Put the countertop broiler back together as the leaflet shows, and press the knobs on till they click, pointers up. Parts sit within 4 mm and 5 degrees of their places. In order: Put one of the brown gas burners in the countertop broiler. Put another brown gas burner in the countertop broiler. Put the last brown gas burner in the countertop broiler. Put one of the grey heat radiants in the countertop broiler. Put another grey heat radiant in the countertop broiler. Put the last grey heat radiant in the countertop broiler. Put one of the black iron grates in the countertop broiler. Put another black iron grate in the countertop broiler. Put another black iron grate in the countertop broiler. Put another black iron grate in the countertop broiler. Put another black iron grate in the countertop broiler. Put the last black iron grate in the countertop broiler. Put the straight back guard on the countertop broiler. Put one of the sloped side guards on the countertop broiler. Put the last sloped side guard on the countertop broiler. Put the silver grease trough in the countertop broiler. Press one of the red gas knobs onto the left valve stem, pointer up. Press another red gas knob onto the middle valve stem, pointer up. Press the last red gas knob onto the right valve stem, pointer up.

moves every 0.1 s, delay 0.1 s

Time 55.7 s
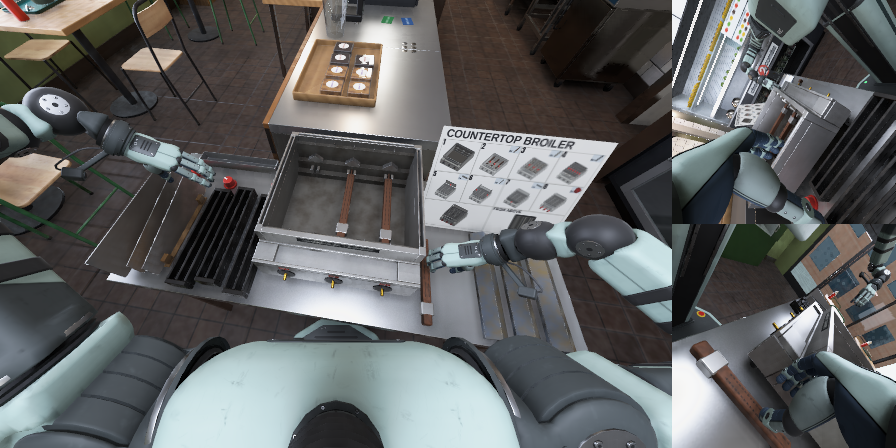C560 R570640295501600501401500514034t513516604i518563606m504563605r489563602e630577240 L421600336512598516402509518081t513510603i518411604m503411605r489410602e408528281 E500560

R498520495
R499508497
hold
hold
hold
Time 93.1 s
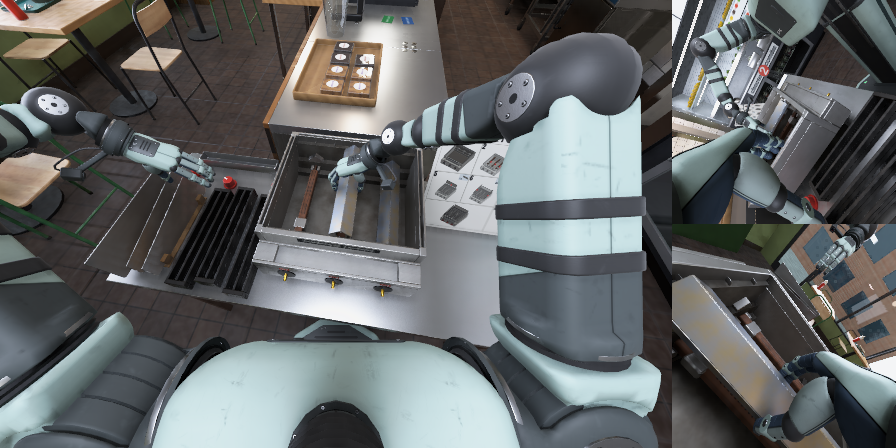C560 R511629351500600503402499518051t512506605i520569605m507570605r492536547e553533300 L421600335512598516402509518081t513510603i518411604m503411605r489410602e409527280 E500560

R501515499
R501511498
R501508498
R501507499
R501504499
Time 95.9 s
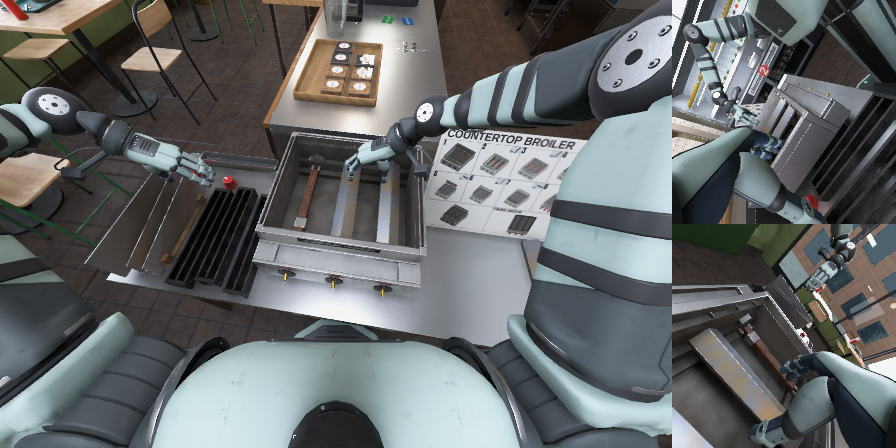C560 R529610344500600504402499517068t513499605i520580605m505580605r492534555e563519288 L421600336512598516402509518081t513510603i518411604m503411605r489410602e409527280 E500560

R552500478
R552501478
R551501478
R552500479499500500500
R553500478
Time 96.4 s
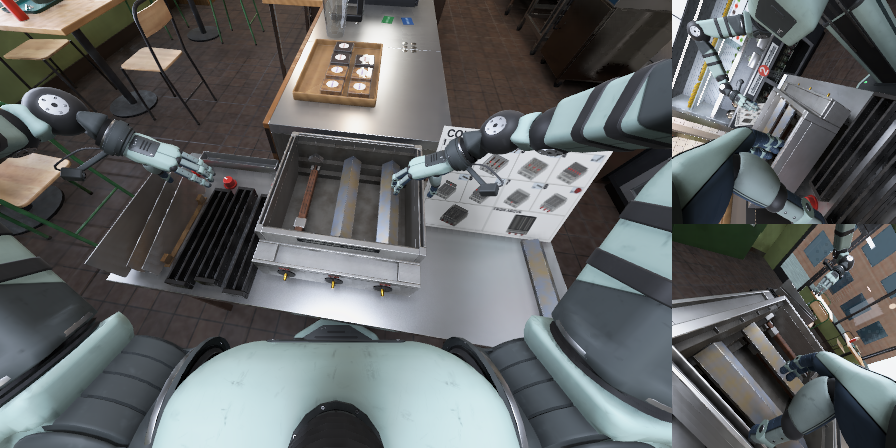C560 R556611333500600503402499517068t513499605i520580605m505580605r492534555e577516281 L421600336512598516402509518081t513510603i518411604m503411605r489410602e408528281 E500560

R552500478
R552500478
R552500479499499499500
R551501479
R551501479
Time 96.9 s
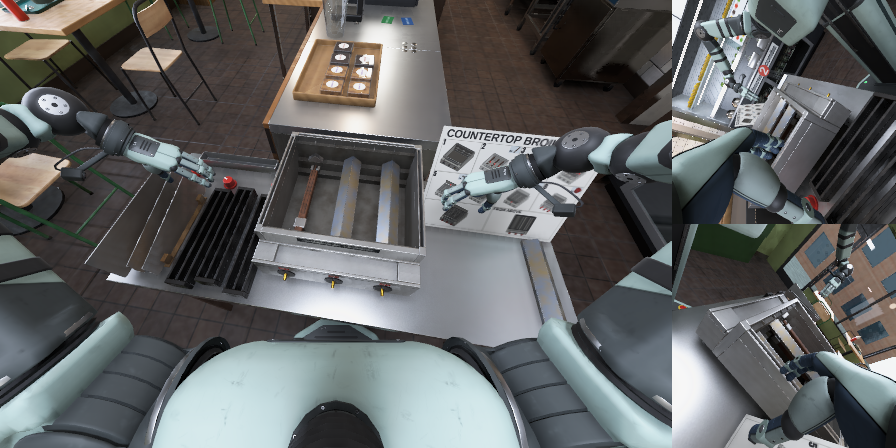C560 R580611323500600502401500517068t513499605i520580605m505580605r492534555e586516275 L421600336512598516402509518081t513510603i518411604m503411605r489410602e408528281 E500560

R552501478
R552500478
R551500478
R551501479
R550503479
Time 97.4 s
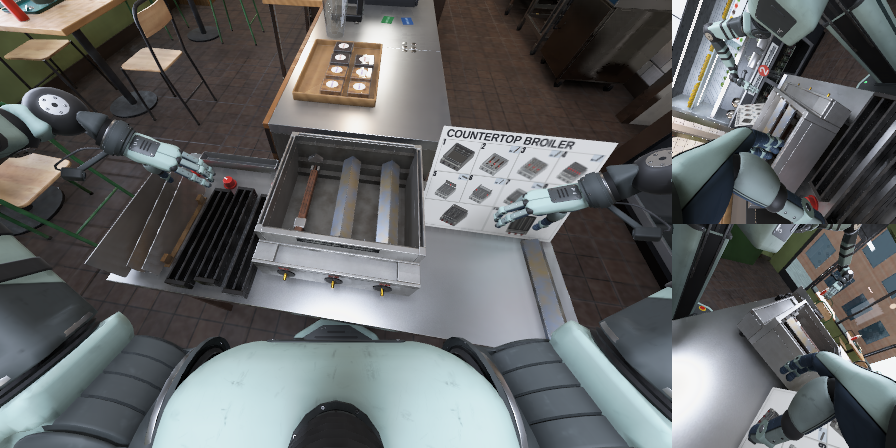C560 R608611312501600502401500516068t513499605i520580605m505580605r492534555e599521268 L421600336512598516402509518081t513510603i518411604m503411605r489410602e408528281 E500560

R550506478
R549512477499500500500
R546519478
R541529478499500499500
R535536480
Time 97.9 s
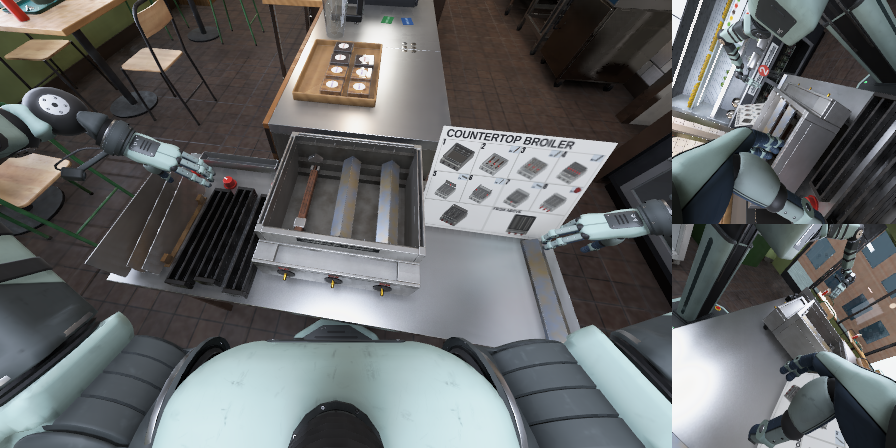C560 R635620299500600501401500517068t513499605i520580605m505580605r492534555e617537260 L421600336512598516402509518081t513510603i518411604m503411605r489410602e408528281 E500560

R528542481
R522546483
R518549483
R516548485
R513541487500500499500
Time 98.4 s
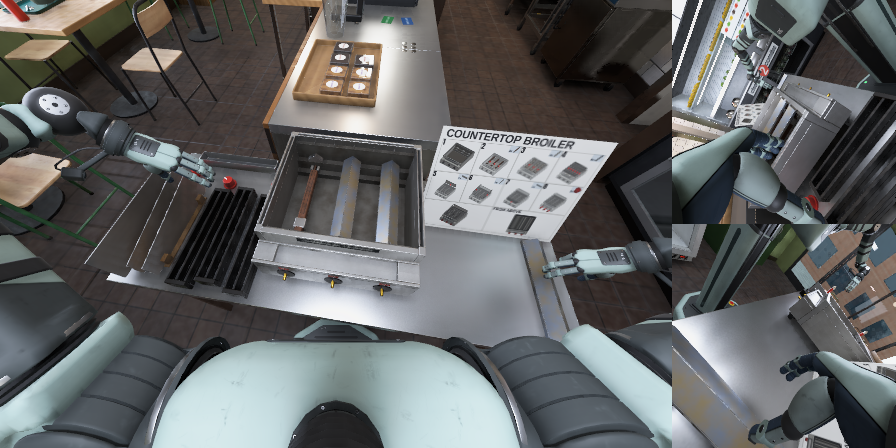C560 R647642291501600500401501516068t513499605i520580605m505580605r492534555e624554259 L421600336512598516402509518081t513510603i518411604m503411605r489410602e408528281 E500560

R509531490
R505517494
R502506497
R499501499
hold
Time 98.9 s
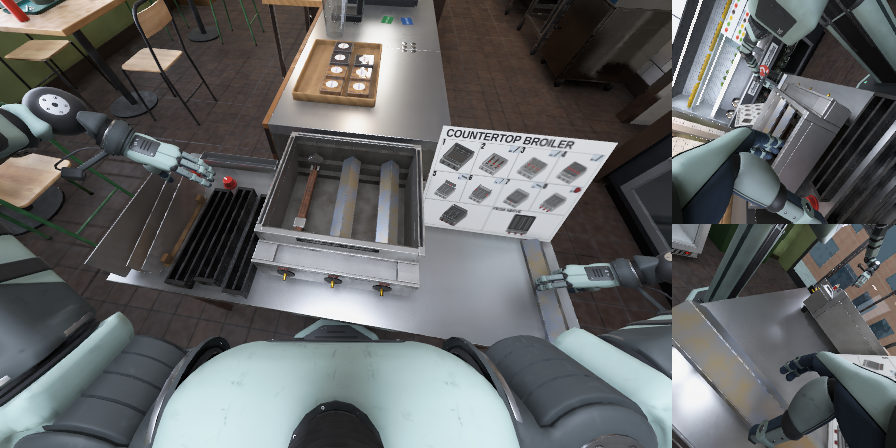C560 R650654287501600500401501516068t513499605i520580605m505580605r492534555e627566258 L421600336512598516402509518081t513510603i518411604m503411605r489410602e408528281 E500560

hold
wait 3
R498499499
R497499500
hold
hold
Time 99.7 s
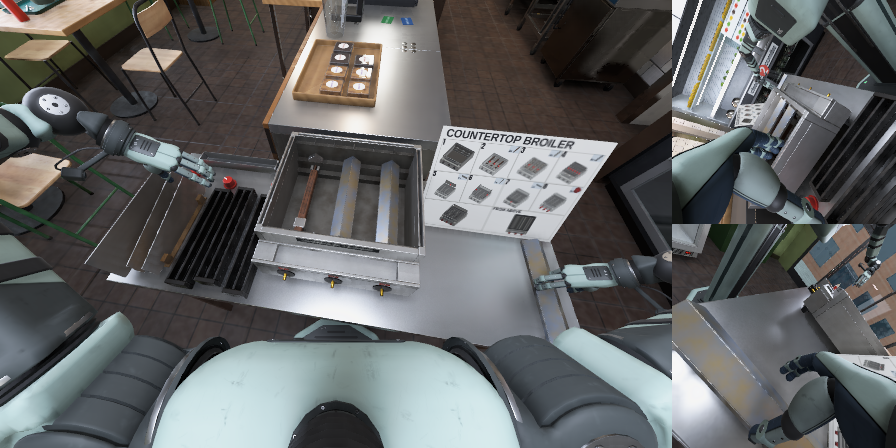C560 R650654288501600500401501516068t513499605i520580605m505580605r492534555e627566258 L421600336512598516402509518081t513510603i518411604m503411605r489410602e408528281 E500560

hold
R499507499
R499516500500500501500
R500518499
R500513499
R500509499
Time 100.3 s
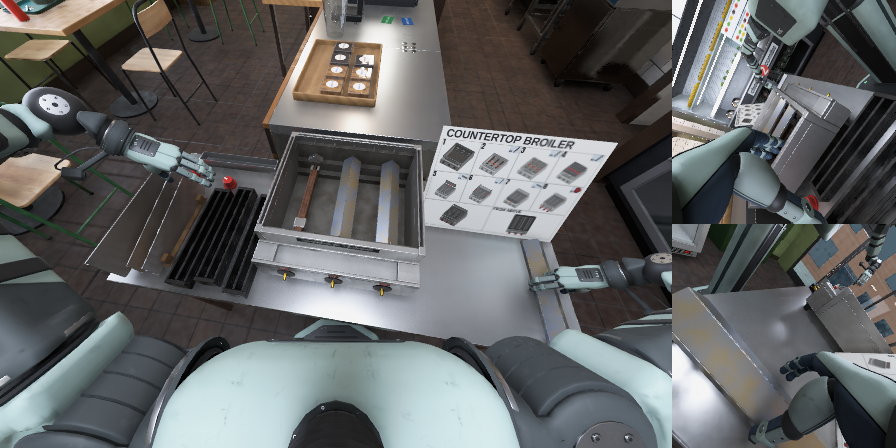C560 R650659288500600500401500516068t513499605i520580605m505580605r492534555e627570258 L421600336512598516402509518081t513510603i518411604m503411605r489410602e408528281 E500560

R499507499
R499504499
hold
Rm500501501
Rt500501500
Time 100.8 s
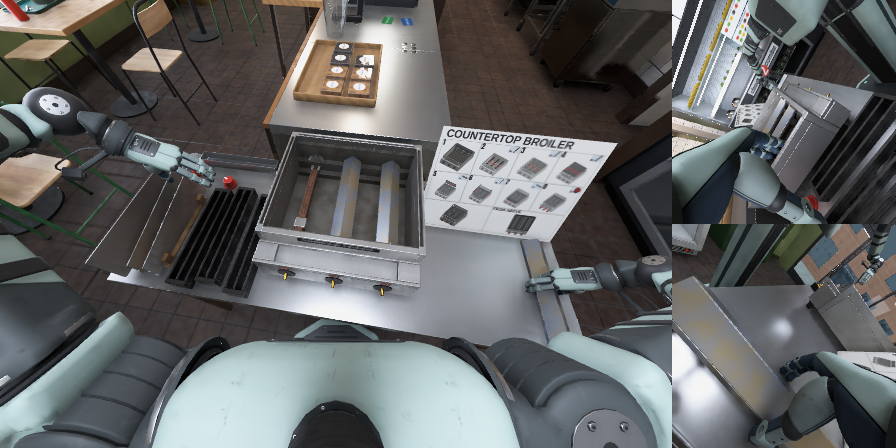C560 R650662288500600500401500516069t513498604i520580605m505579604r492534555e628573258 L421600336512598516402509518081t513510603i518411604m503411605r489410602e408528281 E500560

Rt500502500i500499500m500498501
R500501499t500505500i500496500m500494501
R500500499
R500500499t500506500i500496500
Rt500501500i500496500m500495500
Ri500496500m500495500
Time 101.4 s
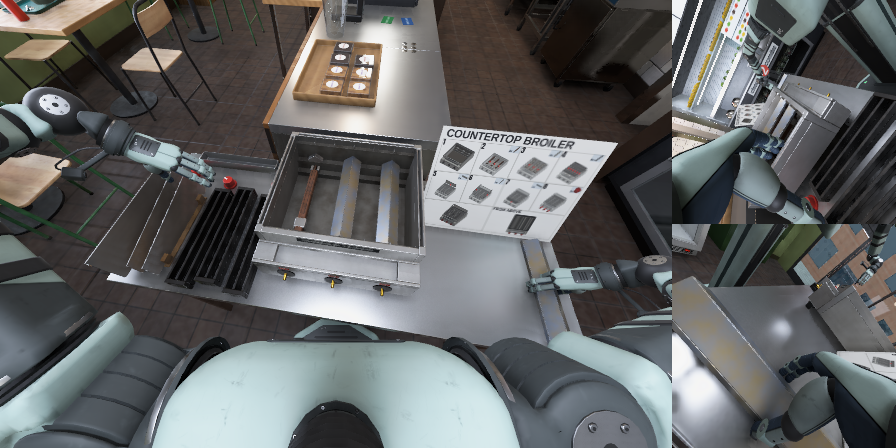C560 R650662288500600500401500516061t513502604i520574605m505576605r492534555e627572258 L421600336512598516402509518081t513510603i518411604m503411605r489410602e408528281 E500560

Ri500496500m500495500
Ri500495500m500495500
Rm500495500
Ri500495500m500495500
Ri500495500m500495500
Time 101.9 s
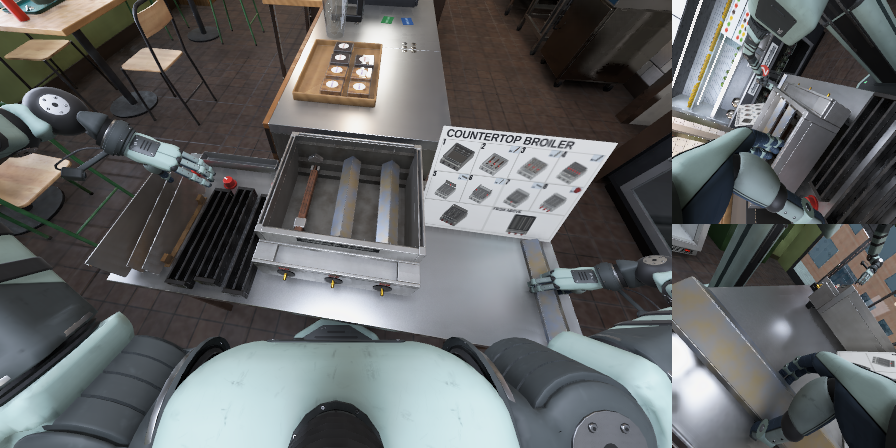C560 R650662288500600500401500516056t513501604i520570605m505570605r492534555e627572258 L421600336512598516402509518081t513510603i518411604m503411605r489410602e408528281 E500560

Rm500500501
Rt500509501i500497500m500497500
Rt501526499i499490499m500490498r500500498
Rt502540493i498482497m499482495
Rt503543490i498479496m499480494r500500497
R499500499i498478496m499479494
Rr500500498
Rr500500498
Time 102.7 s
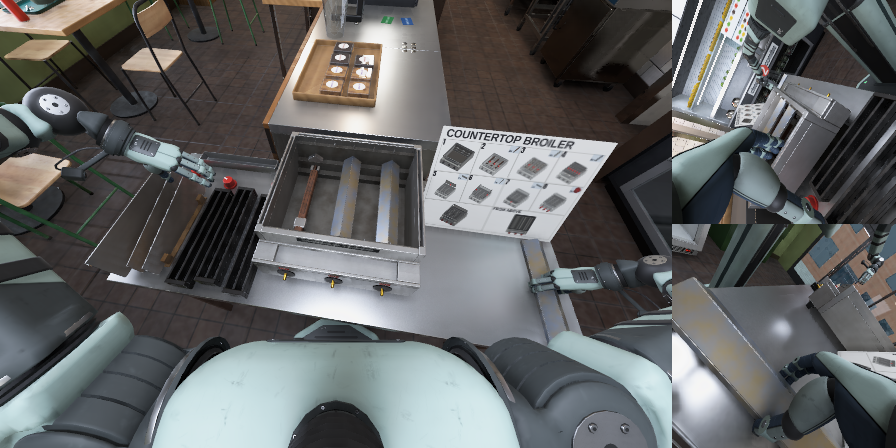C560 R650661288500600500401501516051t512505605i519569605m505569605r492534551e627572258 L421600336512598516402509518081t513510603i518411604m503411605r489410602e408528281 E500560

Rr500500498
hold
Rr500501498
R499499499
R499491499
R497480500r500501498
R493467503
R488455505
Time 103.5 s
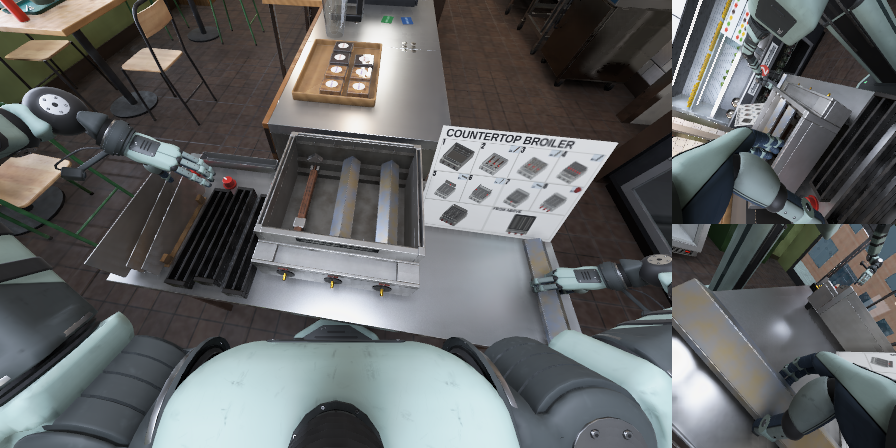C560 R649659288500600500401500516051t513505605i519569605m504569605r492535548e626569258 L420600336512598516402509518081t513510603i518411604m503411605r489410602e407528281 E500560

R484449507
R482449508
R480449509e486457502
R479449509e484458500
R475453509e482460499
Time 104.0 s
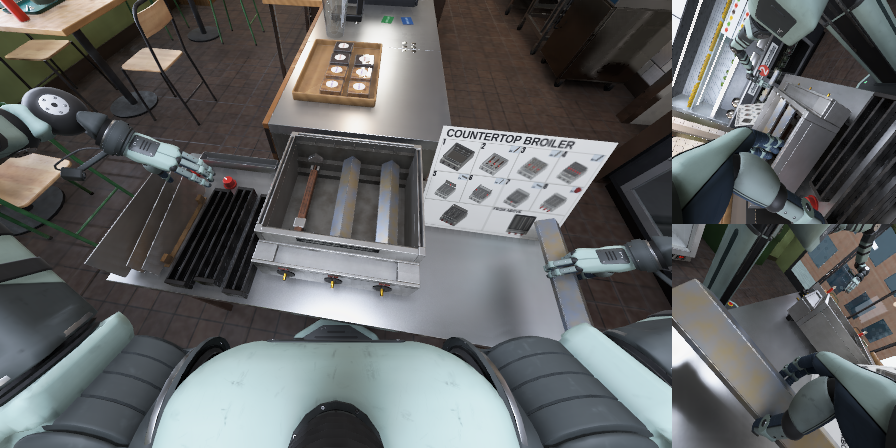C560 R642635292501600500401501516051t513505605i519569605m504569605r492536547e622548260 L420600336512598516402509518081t513510603i518411604m503411605r489410602e408528281 E500560

R470457510e479462501
R463462512e476464504
R458468513e474468507
R453476514e472471510
R451483514e470475512
